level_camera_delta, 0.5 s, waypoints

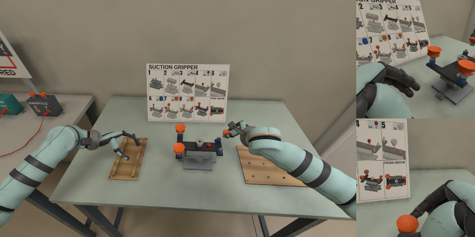R 187 465 421, -49 78 38, 60 -1 80, 11, tips 13 22 104, 13 54 105, 6 37 54. L -162 476 351, 70 65 -30, -39 0 -92, 55, tips 12 -6 105, 18 -73 106, 3 -73 106. Base. Camera 627, 0 68 73, 100 0 0

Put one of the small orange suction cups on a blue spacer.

R479507507500499500489t501507498i501494498m500500500 L500500500t500500500i500500500m500500500 B500500500
